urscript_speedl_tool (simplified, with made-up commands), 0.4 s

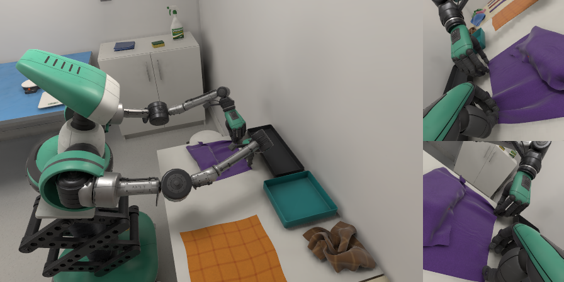R 111 781 837, 0 100 5, -15 -5 99, 32, tips 15 23 124, 21 70 125, 4 70 125, -12 71 122, -28 73 109. L 58 787 988, -1 100 0, -48 0 88, 0, tips 16 -49 120, 21 -59 125, 5 -53 122, -12 -53 121, -28 -55 109. Base. Camera 802, -3 63 78, 100 5 0

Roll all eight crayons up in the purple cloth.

right: speedl(in_tool([0.000, -0.002, 0.016, 0.00, 0.00, 0.00]), a=5)
right: rq_move(171)
right: set_thumb([0.000, 0.000, 0.000])
right: set_index([0.000, 0.000, 0.000])
right: set_middle([0.000, 0.000, 0.000])
right: set_ring([0.000, 0.000, 0.000])
right: set_little([0.000, 0.000, 0.000])
left: speedl(in_tool([0.000, 0.000, 0.000, 0.00, 0.00, 0.00]), a=5)
left: rq_move(255)
left: set_thumb([0.000, 0.000, 0.000])
left: set_index([0.000, 0.000, 0.000])
left: set_middle([0.000, 0.000, 0.000])
left: set_ring([0.000, 0.000, 0.000])
left: set_little([0.000, 0.000, 0.000])
set_base([0.000, 0.000, 0.000])
